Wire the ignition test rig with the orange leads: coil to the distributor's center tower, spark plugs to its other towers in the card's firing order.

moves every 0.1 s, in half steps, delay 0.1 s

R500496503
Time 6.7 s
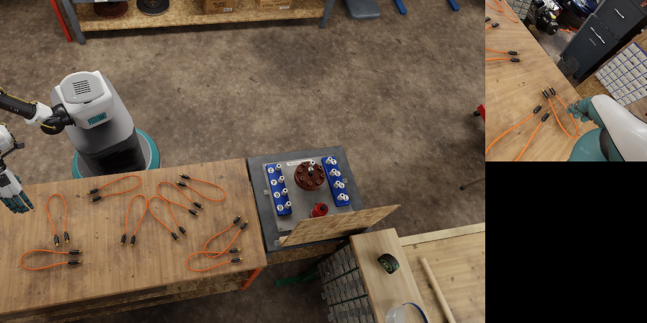C562 R337828375500600500554500416096t515488623i521606624m504606625r487607622l472604602e282789464

Rm500498500
Ri498500500m500481499r500489501l500498501
Ri496500500m500456485r500458494l502476507
Ri495500500m502445462r502437467l506446496
Rm502459456r503449447l507439468
Ri498500500m502482469r502477457l505461455
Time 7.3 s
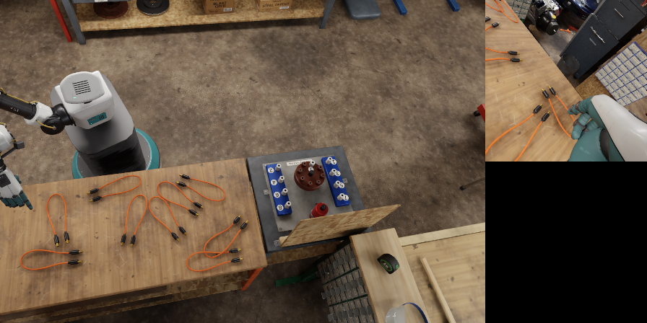C562 R337828375500600500554500416073t515488623i516605624m505548591r489543591l477550598e282789464

Rl501489465
Rm500499494r500500496l500500486
Rm500500495r500500498l501500497
R501492506r500500498l501500498
R500482507r500500498e496488499
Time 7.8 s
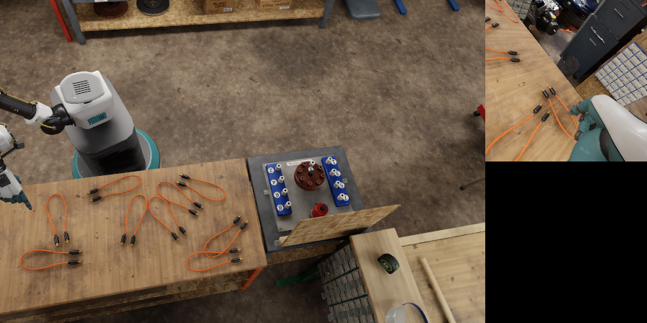C562 R337828375500600500554500416072t515488623i515605624m506543575r490539570l479538563e282789464

R498468506498500499500r500500498e493472500
R498454506r500500498l500500498e492456501
R498450506498500499500e496448499
R499444504e500442503
R497438508497500498500r500501499l500501499e495444506
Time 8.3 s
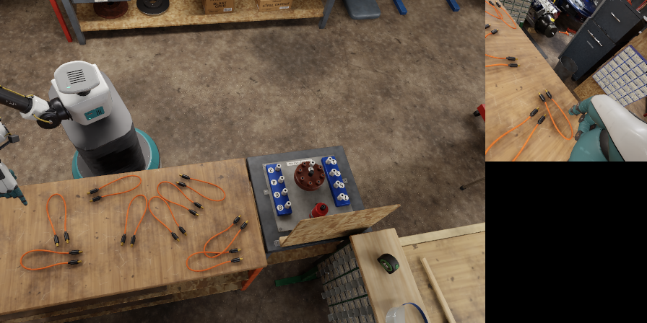C562 R336818376501600499554499416072t515488623i515605624m506543574r490539567l479538560e282781466

R493426517495500496500e487448518
R487422525492500497500e480454525
R486420527492500497500e478456526
R488426523494500495500e477456521
R489428522495500496500e479456519
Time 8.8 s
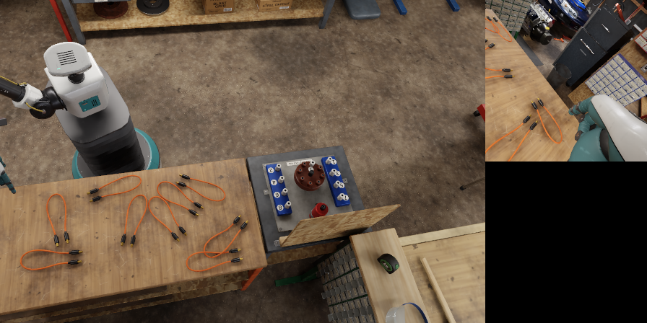C562 R333799381504600494554493416072t515488623i515605624m506543574r490540566l479539559e279767472

R488428523495500496500e479458522
R487424525492500497500e478460523
R488430523492500497500e477462521
R489432522495500496500e480460517
R490432520495500496500e480460517
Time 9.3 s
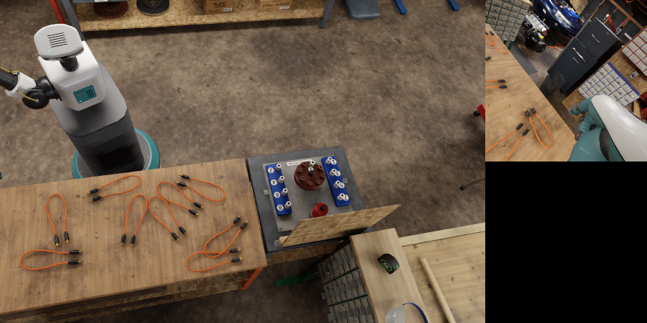C562 R330781386507599489554487417072t515488623i515605624m506543574r490540566l479539559e275755479

R489430522495500496500e481460519
R489432522495500496500e481462519
R491438519e481464516
R491440519496500499500e482462514
R493438517494500498500e481462516
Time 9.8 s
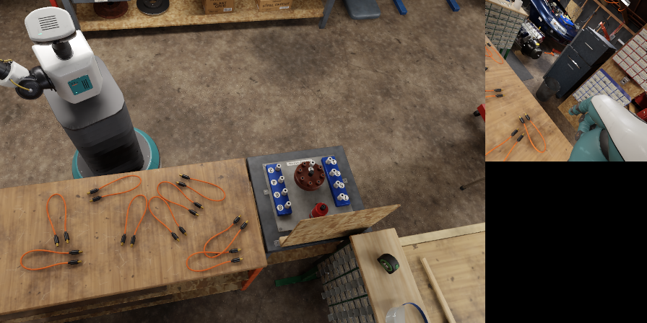C562 R327763391510598485553482417072t515488623i515605624m506543574r490540566l479539559e271741485

R494444515e479466512
R496458512e476470502
R500474507498500499500e481484499
hold
hold
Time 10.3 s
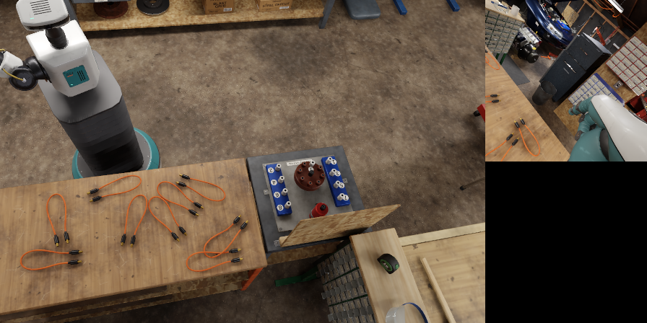C562 R325754393511598482553479418072t515488623i515605624m506543574r490540566l479539559e268734487

hold
hold
hold
hold
hold
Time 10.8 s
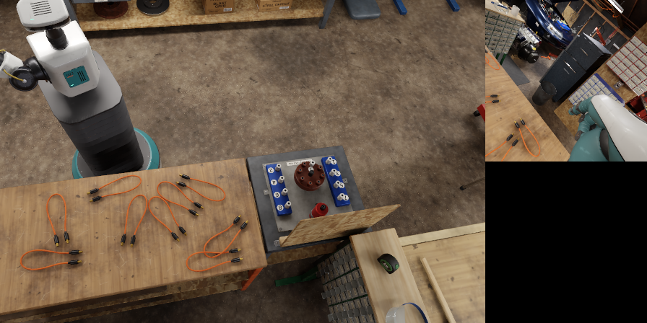C562 R325755393511598482553479418072t515488623i515605624m506543574r490540566l479539559e268735487

R500496500
R498498496
R498500493500498500500
R494500491
R491502489500496497500
R491504486
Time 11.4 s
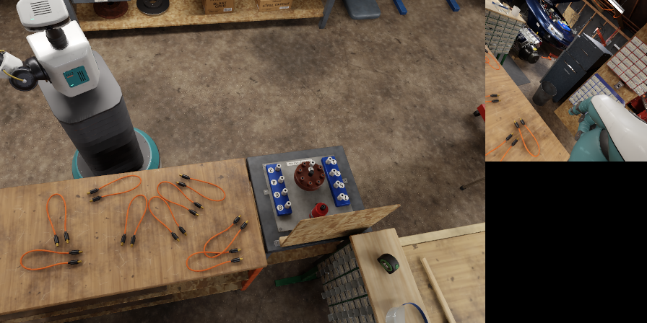C562 R324755392512598483554479418072t515488623i515605624m506543574r490540566l479539559e266736486

R489506482498496499500
R488508479498496499500
R487510478498496496500
R484512474498496496500
R484516471497496498500
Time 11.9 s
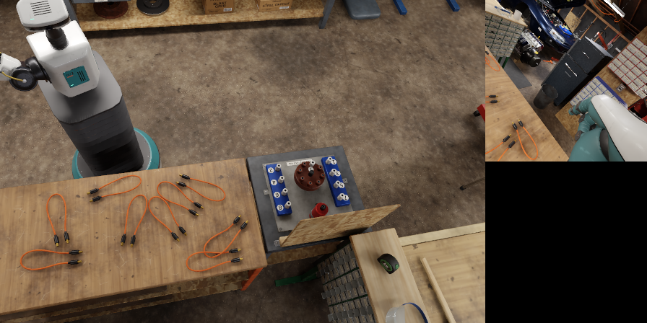C562 R321758386515597482556477421072t515488623i515605624m506543574r490540566l479539559e260742479

R484520468498496499500
R483524465500494497500
R484528461498494496500
R485532459498496496500
R486534458498496496500
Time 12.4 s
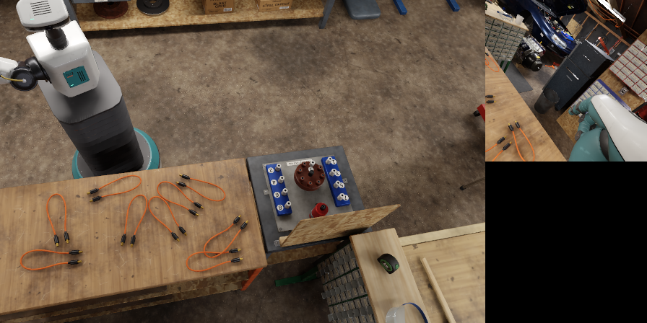C562 R315765376520596481559473424072t515488623i515605624m506543574r490540566l479539559e252757466

R489540457498496496500
R492546457498496496500
R496548455499496494500
R500554453499496494500
R504560454499496494500
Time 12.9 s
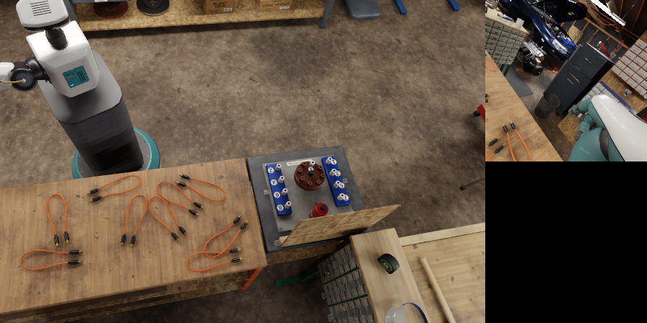C562 R312776366524595481561470426072t515488623i515605624m506543574r490540566l479539559e249771455

R509564454499496494500
R513566455501498496500e516600447
R517572456501498496500e523598448
R525574459501498496500e531592451
R531578461501498496500
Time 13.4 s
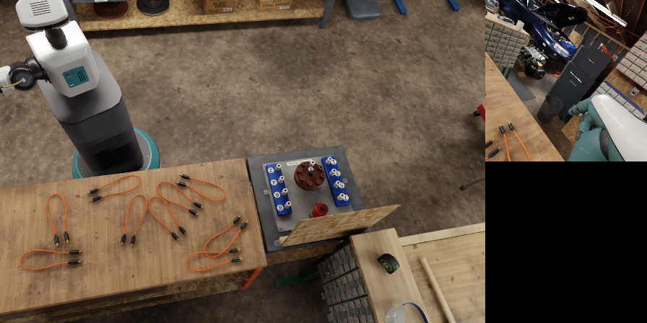C562 R315796352530594483561467428072t515488623i515605624m506543574r490540566l479539559e254800439

R538578466502498497500
R542578469504498495500
R550580472504496495500
R552578476504498498500
R559576481506498499500
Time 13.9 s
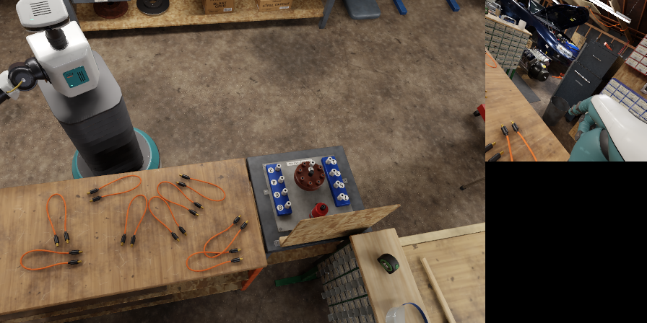C562 R326818343535593487562467429072t515488623i515605624m506543574r490540566l479539559e267823429

R561572485506498499500
R563570489504498501500
R565562493505498504500
R568556495506496505500
R572554500508496506500
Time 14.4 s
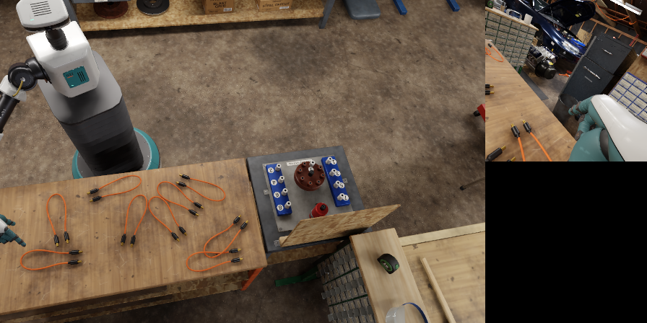C562 R340835340535593492563470428072t515488623i515605624m506543574r490540566l479539559e283837425

R574546504508496506500
R576542511507494508500
R577536514507494508500
R576530518507494508500
R576524521507492508500
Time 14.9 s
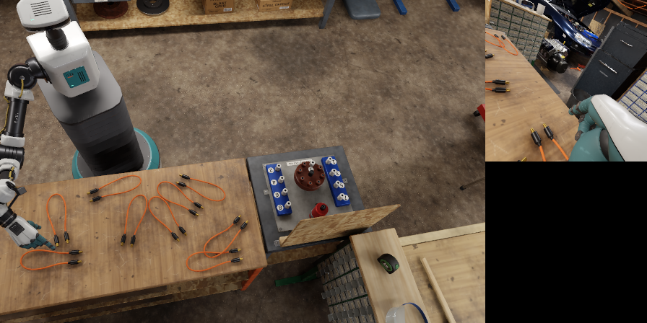C562 R359848341530596500568479429072t515488623i515605624m506543574r490540566l479539559e307847423

R574520524506492509500
R573516526506492509500
R570512529506492509500
R566508531506492509500
R562504530506492509500
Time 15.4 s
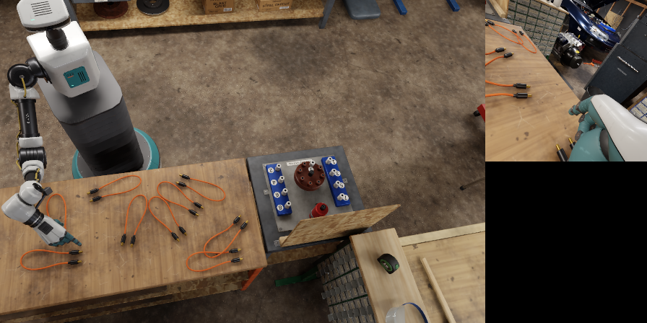C562 R379855347521597509574490434072t515488623i515605624m506543574r490540566l479539559e331849425

R555502530505492506500
R549498528504492505500
R544498527502492507500
R540496524502494507500
R533496522502494504500
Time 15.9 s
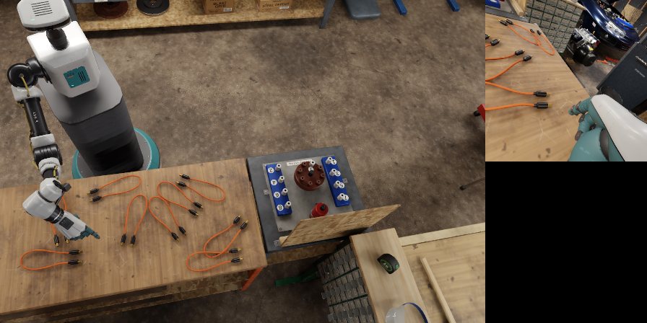C562 R391856354515598513579496439072t515488623i515605624m506543574r490540566l479539559e341848426

R526496519502496504500
R521496515500496503500
R515496513
R509496509
hold
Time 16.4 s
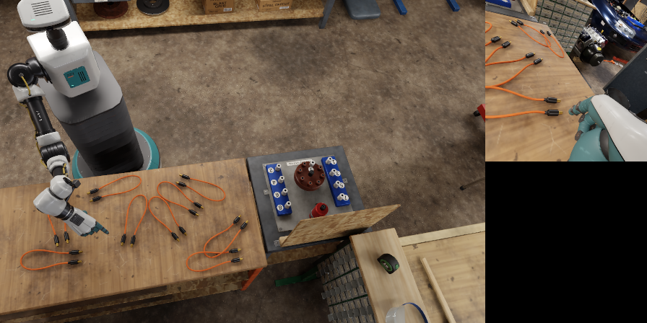C562 R398856358511598515581500442072t515488623i515605624m506543574r490540566l479539559e347846428

hold
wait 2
R499494504
R501492506
hold
hold
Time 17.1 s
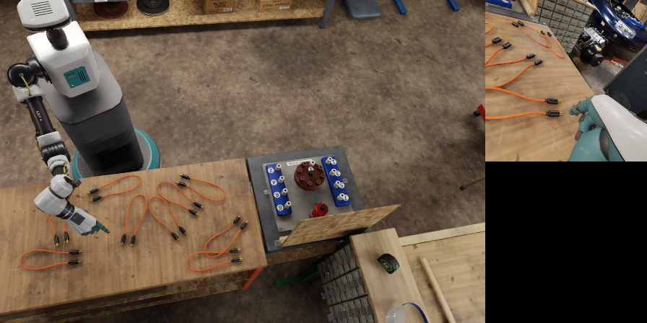C562 R398855358512598515581500442072t515488623i515605624m506543574r490540566l479539559e348847428

hold
B500501500
B502505499
B505511499
B507518498
B510525497
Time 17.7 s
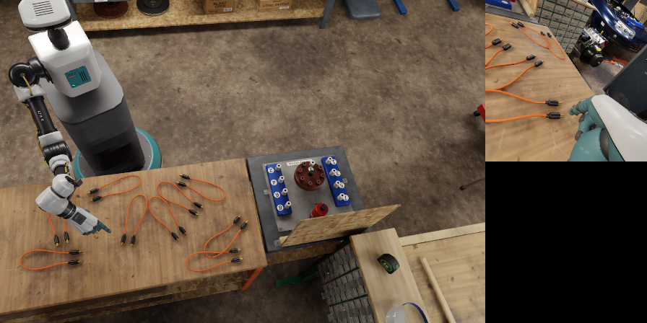C562 R400855359512598515581499441072t515488623i515605624m506543574r490540566l479539559e350846429

B512531496
B515537496
R500496503 B517542495
B519548494
B521552494
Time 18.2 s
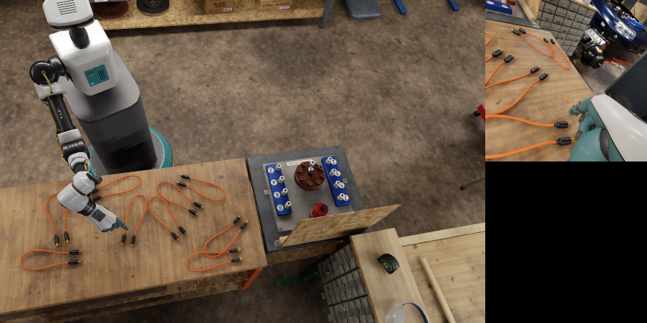C562 R421855362512598515580499440072t515488623i515605624m506543574r490540566l479539559e372846434

B523556494
B524559493
B525563492
B526565492
B527567492
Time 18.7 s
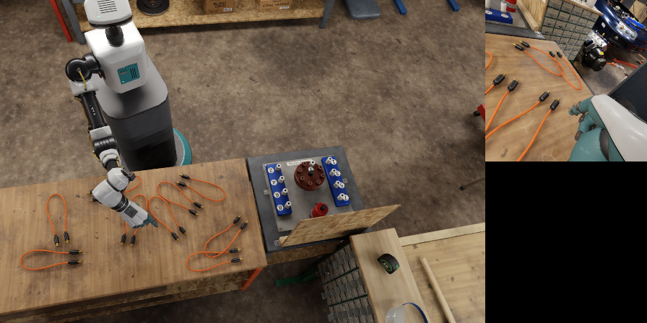C562 R448855366512598515578499438072t515488623i515605624m506543574r490540566l479539559e397846438

B527568492
B527567492
B528568492
B527566492
B526566492
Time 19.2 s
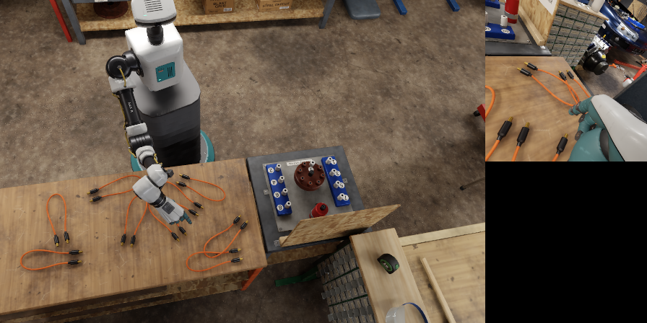C562 R482855371513598514577499436072t515488623i515605624m506543574r490540566l479539559e433846444

B525563492
B524560493
B523556493
B521552494
B519547494
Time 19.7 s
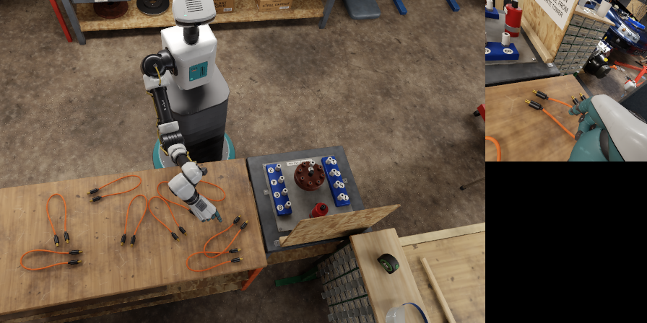C562 R514855374513598514575500433072t515488623i515605624m506543574r490540566l479539559e471847449

B517542495
B515537496
B512531497
B509525497
B507518497
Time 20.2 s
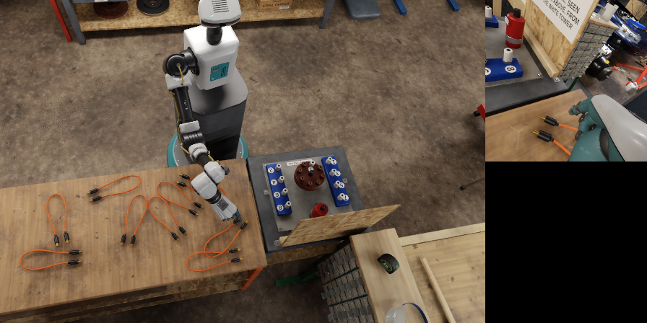C562 R531855375513598514574500432072t515488623i515605624m506543574r490540566l479539559e487847451

B505512498
hold
hold
hold
hold
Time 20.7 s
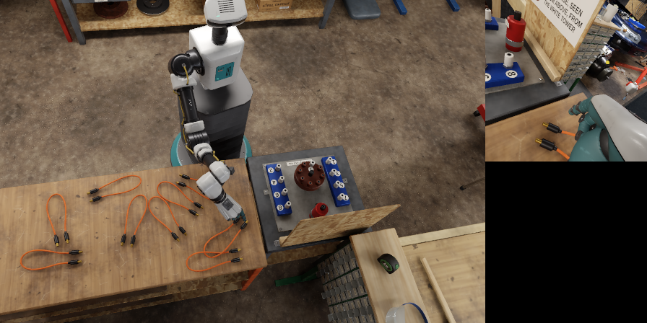C562 R534855375513598514573499432072t515488623i515605624m506543574r490540566l479539559e493847451

hold
hold
hold
hold
hold
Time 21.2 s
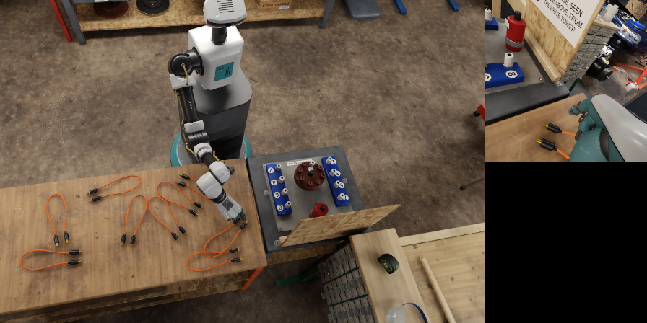C562 R535855375513598514573500432072t515488623i515605624m506543574r490540566l479539559e493846451

R498516503500498500500t500510501i500490501
R496536502500496500500t500512501i500489501
R494548501502496501500t500513501i500487500
R494542501500496500500t500505500
R497526500t500505499
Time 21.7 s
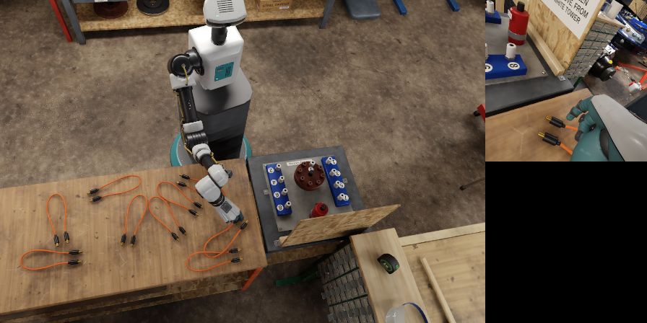C562 R533863375513598515575500434052t515501624i516592625m506543574r490540566l479539559e491849452

Rt500511500i500489499m500500499r500500499
R500496503t500501500i500499500m500500501r500500499
Rt500499499m500500501r501500500
Rt499496499r500500501
R502506504t500499499
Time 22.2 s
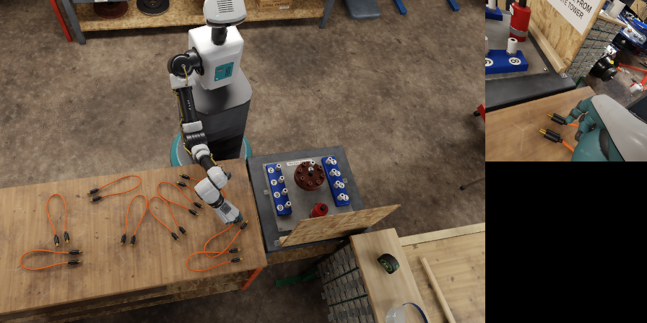C562 R533865375513598514575500434046t515505623i515588625m506543575r491540566l479539559e490850453

R505520506499498502500
R507536508499496502500
R509544509500494500500
R506546509
R504538505
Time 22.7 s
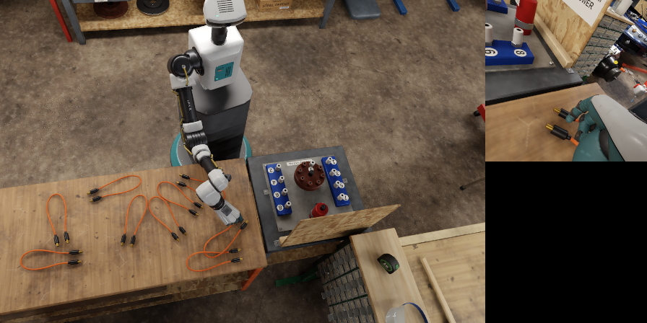C562 R534874376512598515577500437047t515504623i515589625m506543575r490540566l479539559e491852455

R503526502
R507518498
R516510492
R525504483t498500500
R525504483i499501499
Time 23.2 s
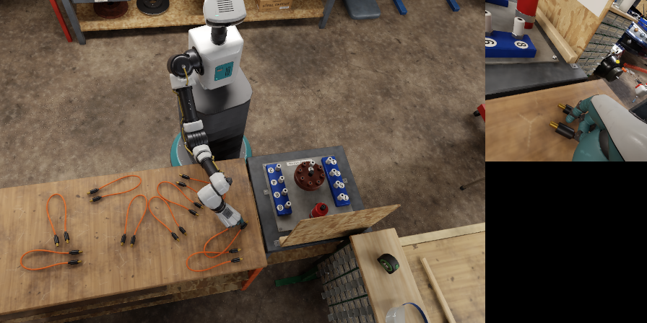C562 R536879375512598515577500437048t516503623i516588625m506543575r490540566l479539559e491853456

R516504492t497502500
hold
Ri500501500
Rt497504500
hold
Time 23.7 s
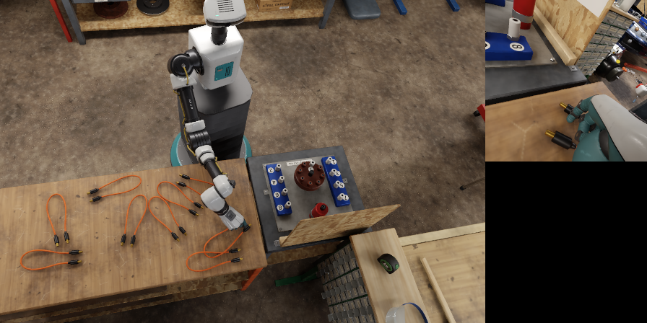C562 R539879373511598515577501437048t514503623i515590624m506543575r490540566l479539559e494850454

hold
R502506501t500505495i500495492
R500508503t501506493
R500510503t501505493i500496492
R500508503t501506491i501496492
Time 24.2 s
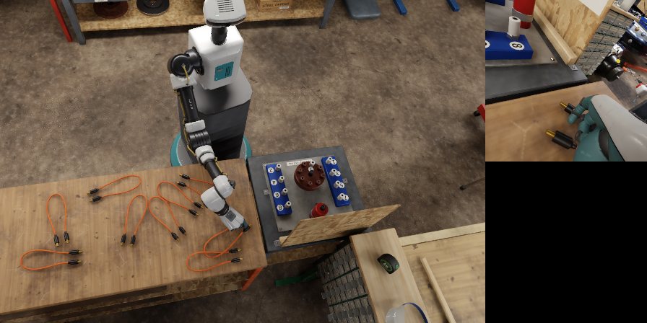C562 R539880373511598515577501437041t515508618i515584617m506543575r490540566l479539559e494850454

R500506503t501506491i501495492
R499504504t501506492i501495494
R500500503t500505495i500495497
R500498503t500505497i500495499
R500498503t500505499i500495500
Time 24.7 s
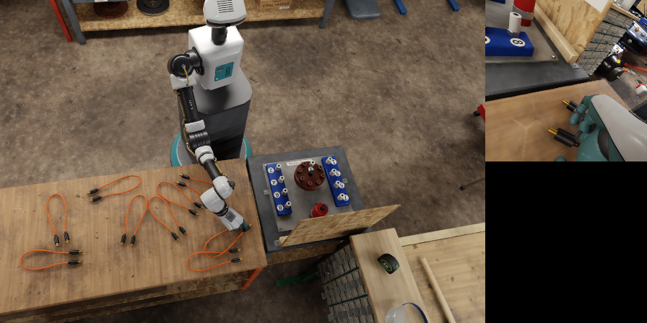C562 R539882373512598515577500437029t516516607i516576608m506543575r490540566l479539559e494851455

Rt501505500i501495500
Rt501504500i501495500
Ri501495500
Rt500502500i500495500
Ri500495500
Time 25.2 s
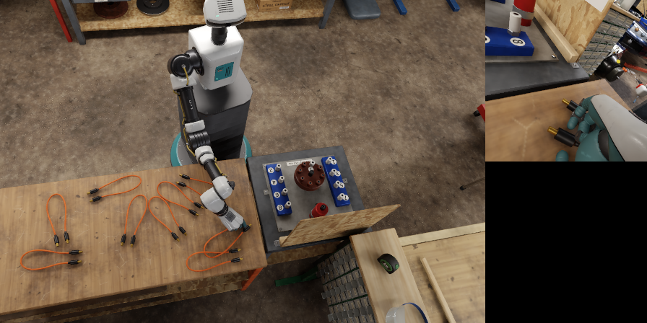C562 R539882373512598515577500437019t517522606i517569608m506543575r490540566l479539559e494851455

R500498503t500503500i500495500
Rt501504500i501495500
Rt501504500i501495500
Rt501504500i501495500
Rt500504500i500495500
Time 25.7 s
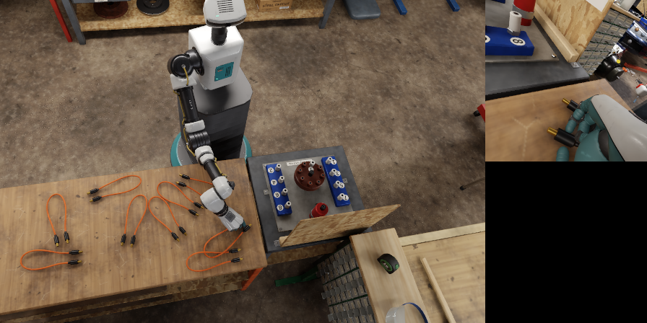C562 R539882373512598515577500437010t517527607i518561608m506543575r490540566l479539559e494851455

Rt500504500i500495500
Rt500504500i500495500
Rt500505497i501494496m500500499r500500499
Rt502518490i504483488m500500497r500500497l500500498
Rt504528481i507475478
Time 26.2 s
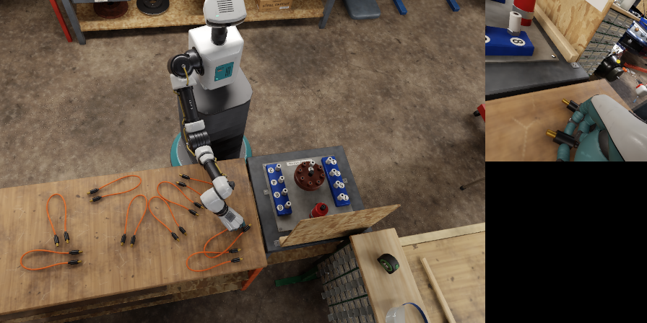C562 R539882373512598515577500437004t517531607i518558608m506543574r490540566l479539559e494851455

R500488503t504529479i507473475m500500497r500500497l501500497
R500478503499500502500t504530478i508471474m500500497r500500497
R500466503498500506500m500500497r500500497l501501498
R498462503495500511500t503529479m500500497r500500497l501501498
R495462504490502520500i508469473m500500497r500500497l500500498
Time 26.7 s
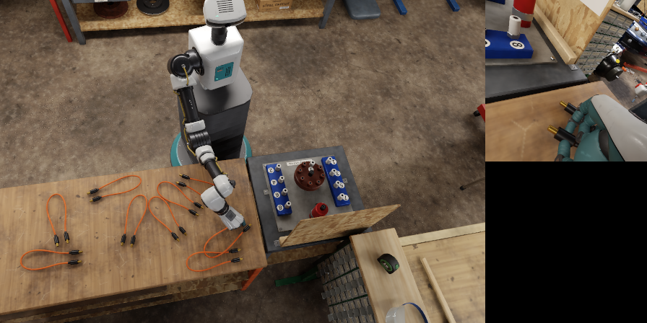C562 R538878373510599514577502437001t519535605i518559608m506543569r490540561l479540555e494850454

R491464506489504529500m500500497l500500498
R491464506485504534500m500500497r500501497l500500498
R489464505484504535500
R488466506486506537500m500501498l500501498
R489466505487506535500
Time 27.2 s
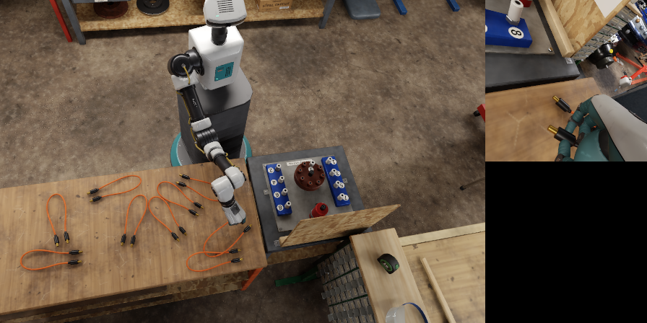C562 R534869373480598501572515432001t519535606i518559608m506544564r490541557l479540552e505847457

R491466506485506534500m500501498r499501499
R489466505484504535500
R488468506486506537500
R488466506486508537500r500502499l500501500
R488462506485510534500
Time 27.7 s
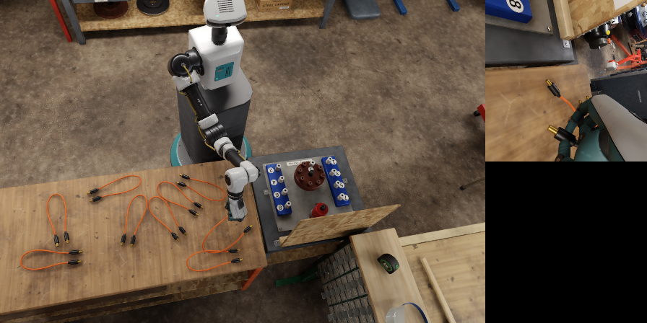C562 R530862373454589492563526427002t519535606i518559608m506545563r490541556l478541551e512845460

R488460506485514531500
R486460505485516531500
R488460506485516531500
R485460507484516533500
R485460507482516531500
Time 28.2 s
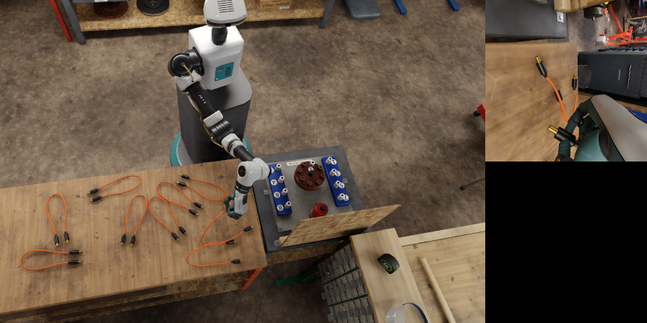C562 R526852374430571489545531416002t519535606i518559608m506545563r490543556l478542551e519842462

R486460505483518530500
R486460505485518531500t503527480i508468472
R486458505485518531500
R485456507483516530500
R488448506480516527500
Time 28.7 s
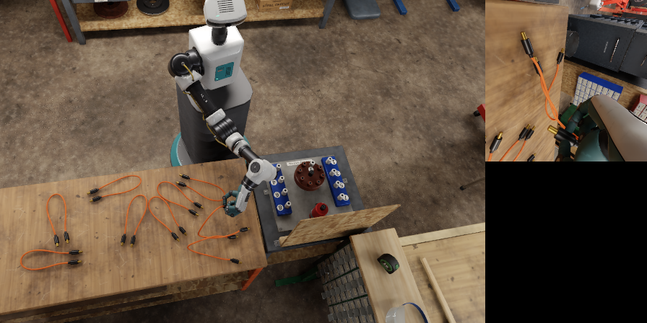C562 R521841375413548493523528407002t518535606i518559608m506545563r490543556l478542551e522838463

R488444506478518526500
R488440506477520525500
R486440505477518525500
R486438505477518525500
R488436506478518523500
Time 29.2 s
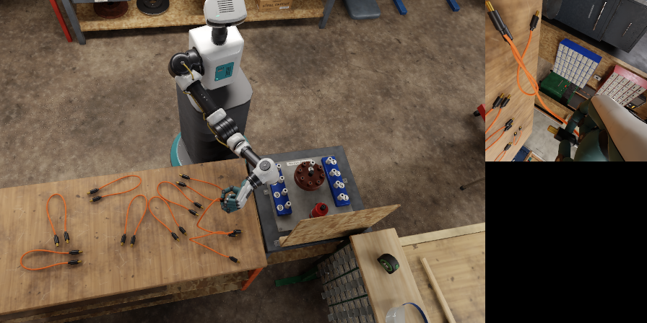C562 R517825376403524502501509400002t518535606i518559608m506545563r490543556l478542551e523833460

R491428506483514517500
R495424504490508510500
R499426504494504505500
R499436504
R499460504
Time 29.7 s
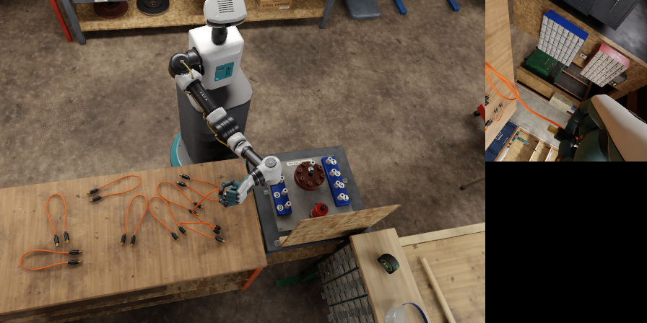C562 R516808376402516507493500400002t518535606i518559608m506545563r490543556l478542551e523826457

R500484503
hold
hold
hold
hold
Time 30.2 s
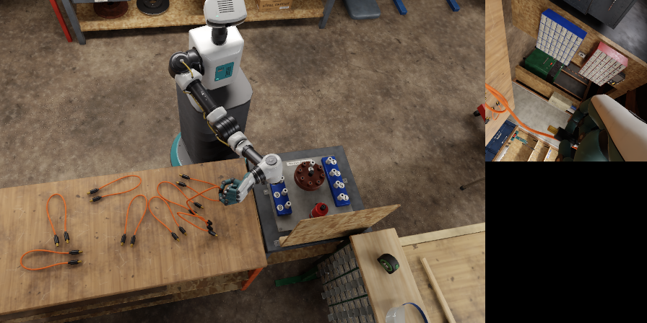C562 R516805376402516507493500400002t518535606i518559608m506545563r490543556l478542551e523824456

Rt502527481i508468471
hold
hold
hold
hold
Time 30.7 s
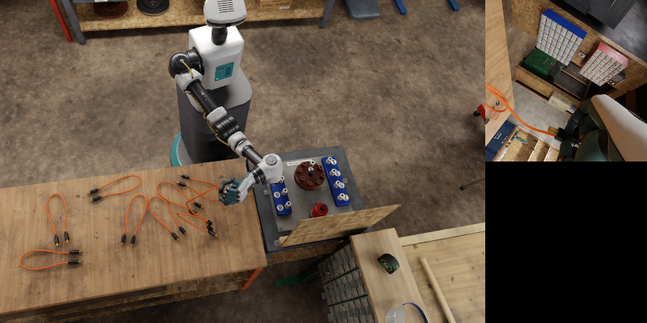C562 R516806376402516507493500400002t516535605i518560608m506545563r490543556l478542551e523824456

hold
hold
R502488504
R502480504
R499470504
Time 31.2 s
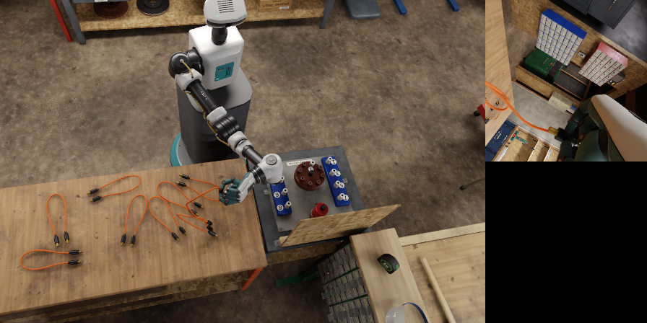C562 R516805376402516507493500400002t516535605i518560608m506545563r490543556l478542551e523823456

R499464504
R500460503
R502462504
R500462503
R499462504
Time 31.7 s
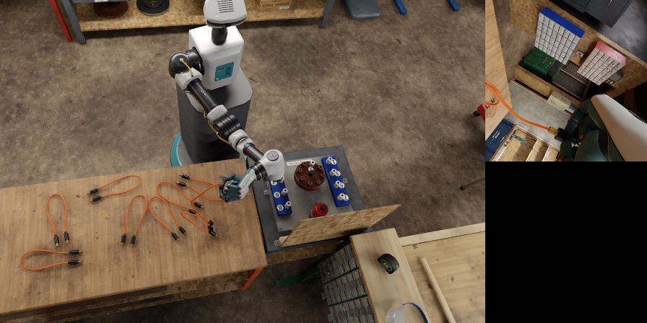C562 R516796376402516507493500400002t516535605i518560608m506545563r490543556l478542551e524818455

R499462504
R501464506
R502462504
R502462504t505526482i508468470
R500462503
